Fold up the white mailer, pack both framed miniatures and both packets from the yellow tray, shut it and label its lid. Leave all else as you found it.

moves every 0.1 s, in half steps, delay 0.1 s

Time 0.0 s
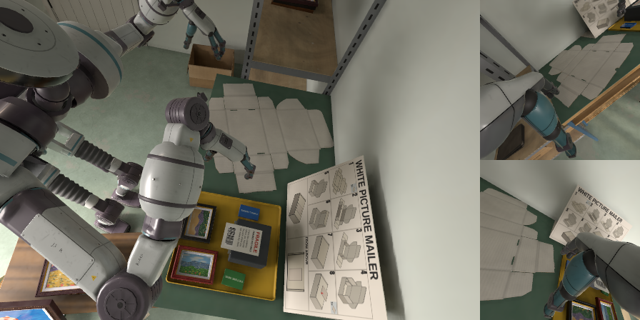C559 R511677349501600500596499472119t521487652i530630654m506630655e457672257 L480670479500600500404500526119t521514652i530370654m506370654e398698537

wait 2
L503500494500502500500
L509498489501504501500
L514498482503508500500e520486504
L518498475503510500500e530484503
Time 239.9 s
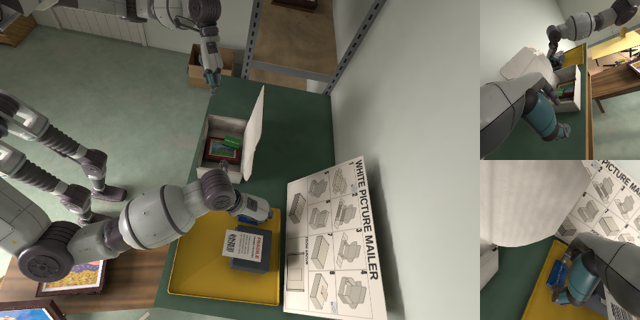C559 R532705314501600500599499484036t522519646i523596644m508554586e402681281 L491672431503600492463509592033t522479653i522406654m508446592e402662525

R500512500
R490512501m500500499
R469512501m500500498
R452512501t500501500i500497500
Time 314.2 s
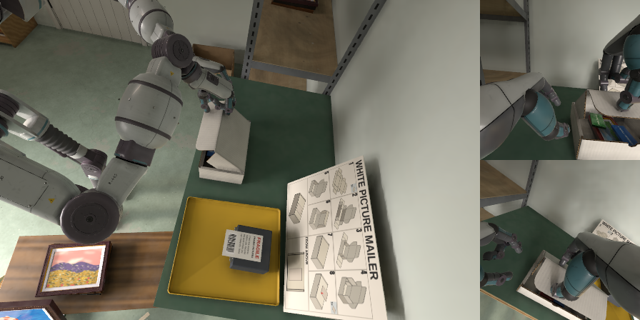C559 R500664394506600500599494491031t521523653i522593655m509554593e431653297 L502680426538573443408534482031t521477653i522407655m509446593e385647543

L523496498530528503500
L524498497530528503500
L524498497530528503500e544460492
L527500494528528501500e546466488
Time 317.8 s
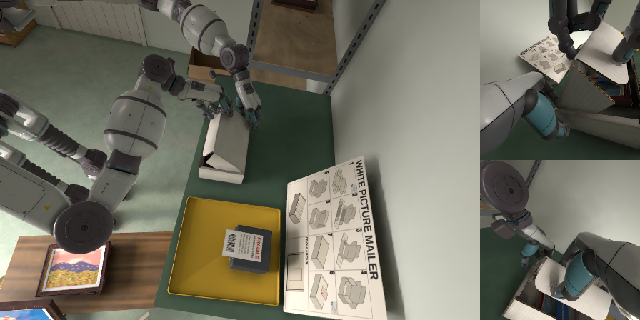C559 R502671394543590495589456489032t521522653i522594655m509554593e426659291 L531695407515596477447527580031t521477653i522407655m509446593e427639517

R531532496502500514500
R524520497
Rt501503500m500501504 Li501504500
R504506499501498501500t501505500 Li501505500
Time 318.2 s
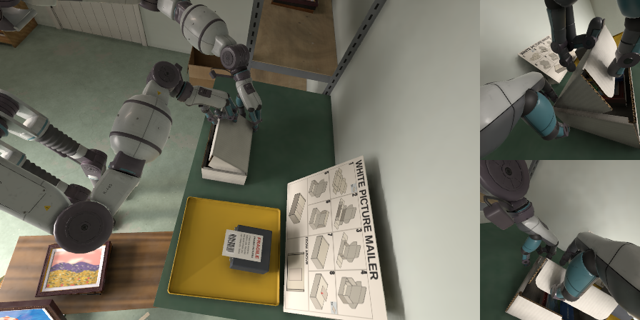C559 R507676394539592495591461489034t521519653i522594655m509554591e426659292 L531695408515596477446527580032t521477653i521403655m509446593e427639517

R501500499t502506500
Rm499500501 Li501506499
hold
Rt502505500 Li501506499
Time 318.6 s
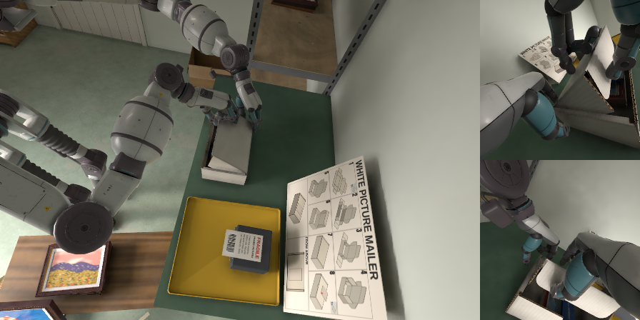C559 R507677394538592496592461489033t521521653i522594655m509554593e426659291 L531695407515596477446527580032t521477653i521405655m509446593e427639517

hold
Rt502505500
hold
R503504500 Li501505500
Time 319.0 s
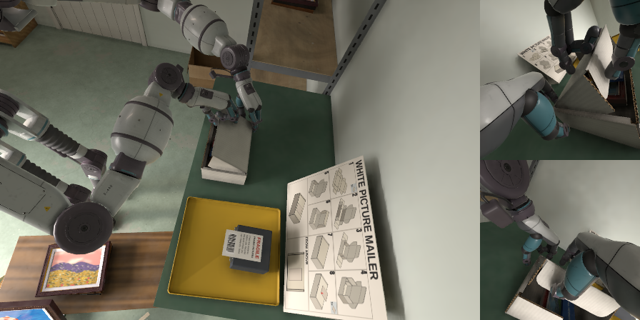C559 R507677394538592496592461489031t521522654i522594655m508554594e426659291 L531695407515596477446527580031t521477653i521406654m509446593e427639517

R511518498499502501500m501500500
R514530495500502506500t502505499
R506534497502502511500i500499500m500500499
R494526500504502516500 Li501506499
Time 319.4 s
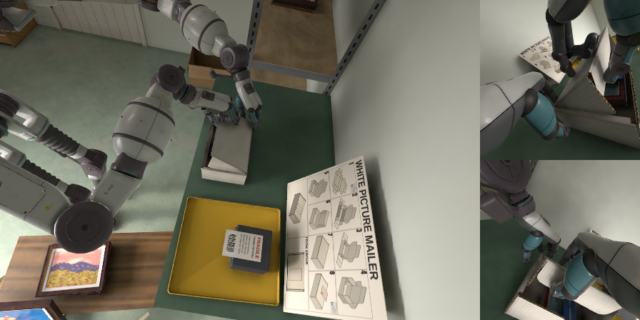C559 R509680393537593495592463489031t522523654i522594655m509554594e425660292 L531695407515596477446527580031t521477653i521406655m509446593e427639517

R493516501501500513500t500504500
Rt500504500
R503508500500500503500t499504500i500497500
Rt499504499i500496500
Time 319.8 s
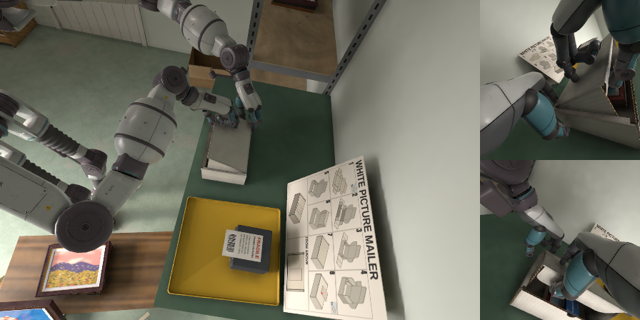C559 R507682393530595496594469488032t523523654i521596655m508554593e425661293 L531695407515596477447527580030t521477653i522408654m509446593e427639517

R500506500 Li501504500
R493500498501498504500t499505499i500496500
R485496498501498507500e503492492 Li501503500
R480492499501498510500i501494499 Li500503500
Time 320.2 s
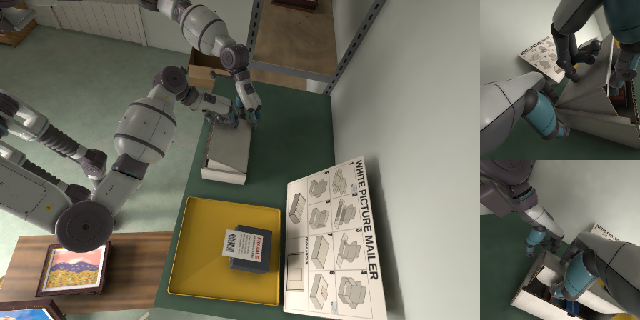C559 R507682393530595497595470488033t522522653i521596655m508554593e425661293 L531695407515596477447527580030t521477653i522408655m509446593e427639517

R479490500501498513500t500507499i501491499m500500497 Li500501500
R479488500501500516500t501506499m500499496 Li499497500
R482490501501500516500m500500496
R489494502m500500497
